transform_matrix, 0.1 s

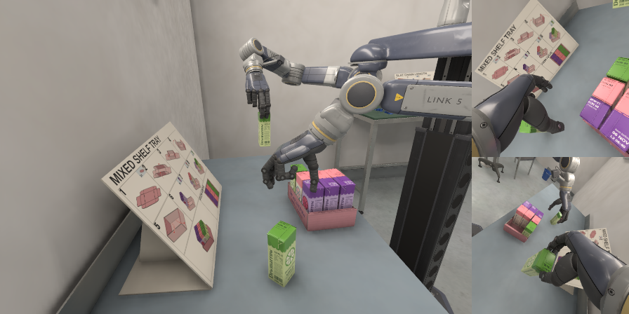R 498 -263 1142, 0 0 -100, 32 95 0, 43, tips 16 15 125, 24 73 125, 7 72 126, -11 43 56, -22 42 51. L 594 42 1031, 1 -1 -100, -73 68 -2, 82, tips 15 2 124, 24 -95 126, 6 -95 125, -10 -40 66, -21 -39 59. Base. Camera 877 426 1293, -34 -87 -37, -92 39 -7
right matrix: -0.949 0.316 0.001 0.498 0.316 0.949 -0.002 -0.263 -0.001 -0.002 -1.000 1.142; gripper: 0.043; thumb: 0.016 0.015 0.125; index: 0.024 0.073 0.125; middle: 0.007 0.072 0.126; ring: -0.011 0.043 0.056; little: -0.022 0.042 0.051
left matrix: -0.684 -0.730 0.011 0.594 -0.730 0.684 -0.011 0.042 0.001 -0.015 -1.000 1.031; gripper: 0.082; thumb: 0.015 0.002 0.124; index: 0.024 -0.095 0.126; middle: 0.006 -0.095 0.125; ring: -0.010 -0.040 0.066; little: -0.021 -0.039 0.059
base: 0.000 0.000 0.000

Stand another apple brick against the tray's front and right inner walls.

right matrix: -0.949 0.316 0.000 0.498 0.316 0.949 -0.001 -0.263 0.000 -0.001 -1.000 1.143; gripper: 0.028; thumb: 0.017 0.028 0.123; index: 0.023 0.067 0.125; middle: 0.006 0.066 0.124; little: -0.021 0.041 0.052
left matrix: -0.795 -0.607 0.008 0.638 -0.607 0.795 -0.004 0.088 -0.004 -0.008 -1.000 1.029; thumb: 0.015 0.001 0.124; index: 0.024 -0.095 0.125; middle: 0.006 -0.096 0.125
